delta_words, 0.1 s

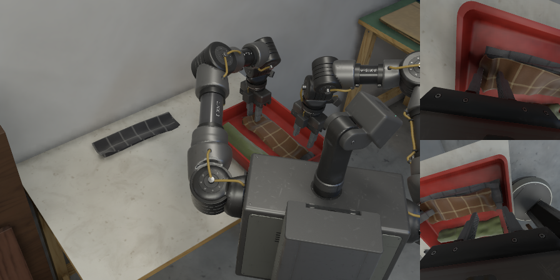R 331 1105 1177, -4 100 5, 60 7 -80, 52. L 193 1182 1369, 3 100 -4, 61 -5 -79, 30. Base. Camera 1212, 2 69 72, 100 -3 0

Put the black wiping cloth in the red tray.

R right 0 tipaway 0 L up 11 tipaway 1 tipleft 1
